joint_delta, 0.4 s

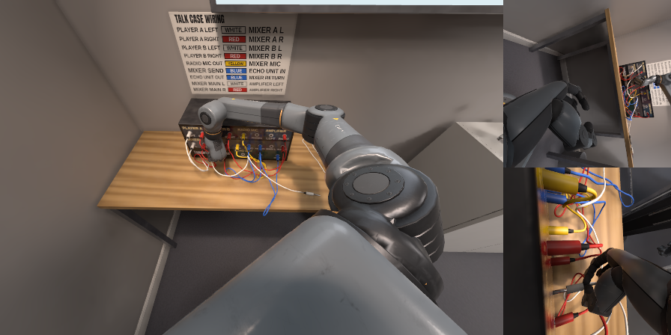R joints 54 53 -58 74 -96 77 16, 614 -189 898, 59 24 -77, -79 -4 -61, 0, tips 15 37 108, 24 51 109, 6 45 63, -14 43 56. L joints -48 35 -40 77 -9 63 118, 84 144 738, 21 -96 20, -87 -9 49, 12, tips 17 -26 108, 26 -66 109, 6 -44 75, -13 -40 67. Torso joints 697. Base. Head -35 52. Camera 111 -43 1445, 50 -36 -79, -58 -82 0

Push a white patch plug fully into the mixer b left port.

R507492501464505503474500t503506497i500494496m500500501r500500500 L500500500501500498500501t500500500i500499500m500500500r500500500 B500500500
